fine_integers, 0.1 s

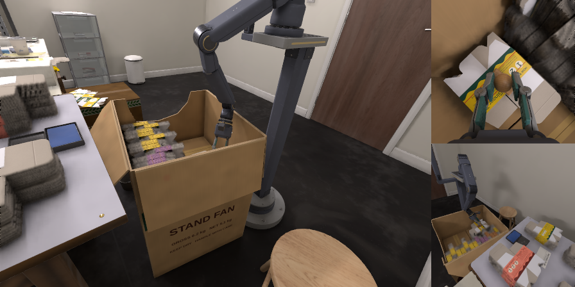R 330 -30 518, 44 35 -83, 67 -75 4, 29. Camera 790 509 1059, -52 -64 -56, -80 59 7
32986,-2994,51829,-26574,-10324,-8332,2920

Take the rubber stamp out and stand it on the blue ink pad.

33086,-3007,54029,-26500,-10270,-8383,30
